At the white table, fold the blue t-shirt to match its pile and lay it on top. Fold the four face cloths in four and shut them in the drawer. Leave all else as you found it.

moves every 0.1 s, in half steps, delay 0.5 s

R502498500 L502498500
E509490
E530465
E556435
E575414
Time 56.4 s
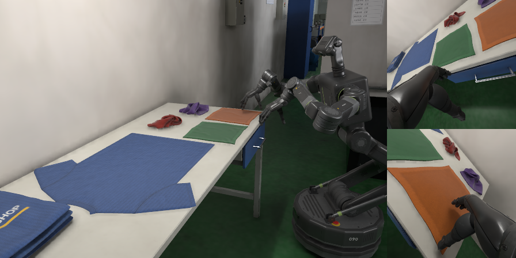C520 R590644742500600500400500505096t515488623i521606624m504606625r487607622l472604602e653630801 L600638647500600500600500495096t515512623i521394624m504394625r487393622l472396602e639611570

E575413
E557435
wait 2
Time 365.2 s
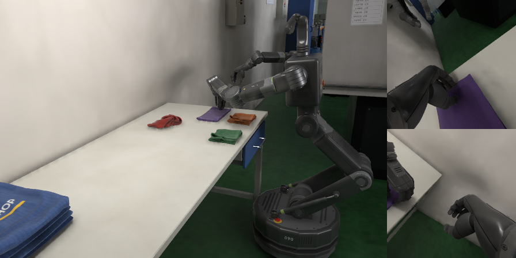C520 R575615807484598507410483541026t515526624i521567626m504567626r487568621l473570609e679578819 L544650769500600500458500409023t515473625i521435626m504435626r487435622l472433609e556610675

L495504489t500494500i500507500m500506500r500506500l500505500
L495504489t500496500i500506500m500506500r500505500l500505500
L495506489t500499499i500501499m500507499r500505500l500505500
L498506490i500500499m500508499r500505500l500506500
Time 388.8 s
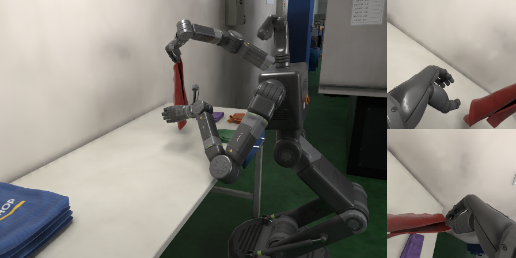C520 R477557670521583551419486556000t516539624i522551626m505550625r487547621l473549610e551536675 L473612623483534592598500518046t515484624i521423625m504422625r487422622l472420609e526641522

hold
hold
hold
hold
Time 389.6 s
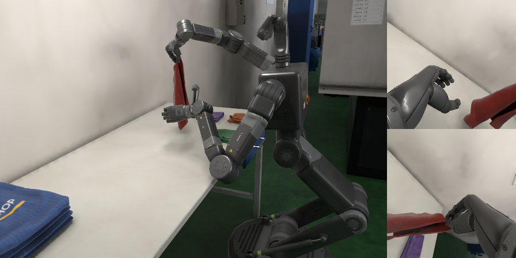C520 R477557670521583551419486556000t516539624i522551626m505550625r487547621l473549610e551536675 L473612623483534592598500518046t515484624i521423625m504422625r487422622l472420609e526641522

hold
hold
hold
hold
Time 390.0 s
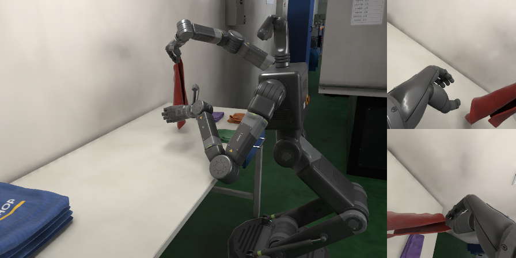C520 R477557670521583551419486556000t516539624i522551626m505550625r487547621l473549610e551536675 L473612623483534592598500518046t515484624i521423625m504422625r487422622l472420609e526641522

hold
hold
hold
hold
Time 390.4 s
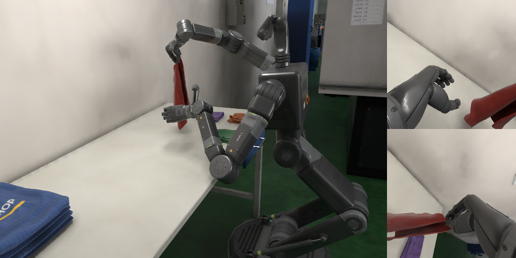C520 R477557670521583551419486556000t516539624i522551626m505550625r487547621l473549610e551536675 L473612623483534592598500518046t515484624i521423625m504422625r487422622l472420609e526641522

hold
hold
hold
hold
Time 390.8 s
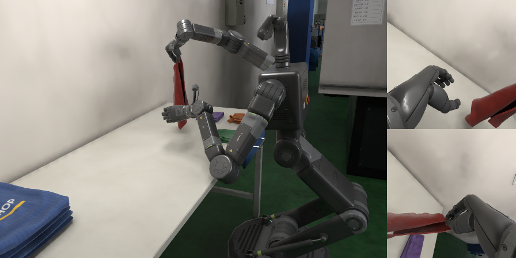C520 R477557670521583551419486556000t516539624i522551626m505550625r487547621l473549610e551536675 L473612623483534592598500518046t515484624i521423625m504422625r487422622l472420609e526641522

hold
hold
hold
hold
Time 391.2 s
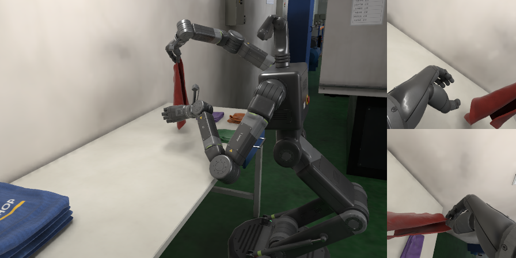C520 R477557670521583551419486556000t516539624i522551626m505550625r487547621l473549610e551536675 L473612623483534592598500518046t515484624i521423625m504422625r487422622l472420609e526641522

hold
hold
hold
hold
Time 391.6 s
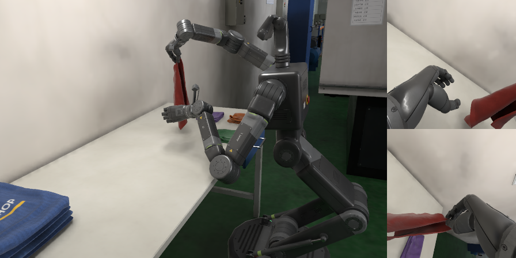C520 R477557670521583551419486556000t516539624i522551626m505550625r487547621l473549610e551536675 L473612623483534592598500518046t515484624i521423625m504422625r487422622l472420609e526641522

hold
hold
hold
hold
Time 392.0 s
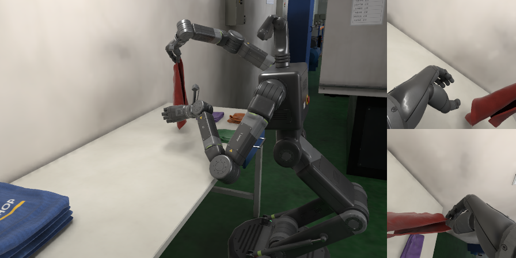C520 R477557670521583551419486556000t516539624i522551626m505550625r487547621l473549610e551536675 L473612623483534592598500518046t515484624i521423625m504422625r487422622l472420609e526641522

hold
hold
hold
hold
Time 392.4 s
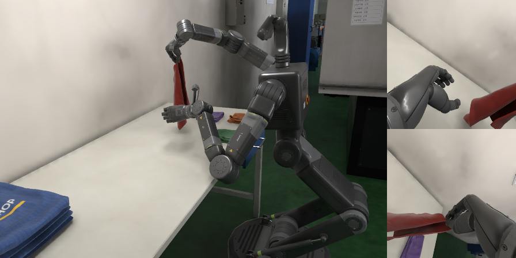C520 R477557670521583551419486556000t516539624i522551626m505550625r487547621l473549610e551536675 L473612623483534592598500518046t515484624i521423625m504422625r487422622l472420609e526641522

hold
hold
hold
hold
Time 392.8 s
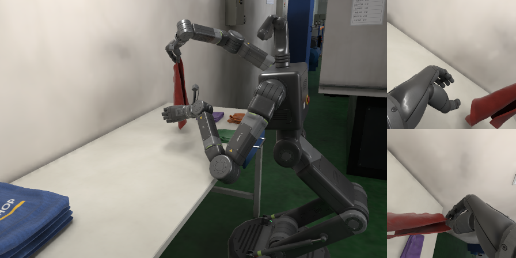C520 R477557670521583551419486556000t516539624i522551626m505550625r487547621l473549610e551536675 L473612623483534592598500518046t515484624i521423625m504422625r487422622l472420609e526641522

hold
hold
hold
hold
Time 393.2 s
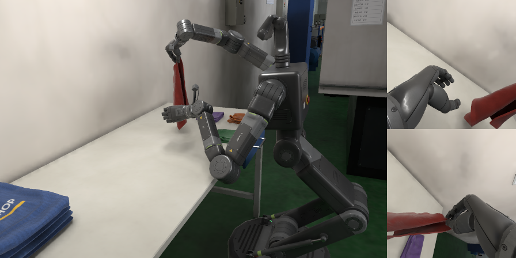C520 R477557670521583551419486556000t516539624i522551626m505550625r487547621l473549610e551536675 L473612623483534592598500518046t515484624i521423625m504422625r487422622l472420609e526641522

hold
hold
hold
hold
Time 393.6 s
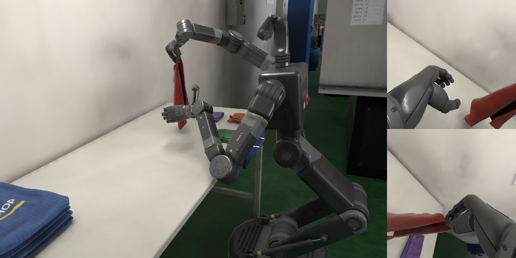C520 R477557670521583551419486556000t516539624i522551626m505550625r487547621l473549610e551536675 L473612623483534592598500518046t515484624i521423625m504422625r487422622l472420609e526641522

hold
hold
hold
hold
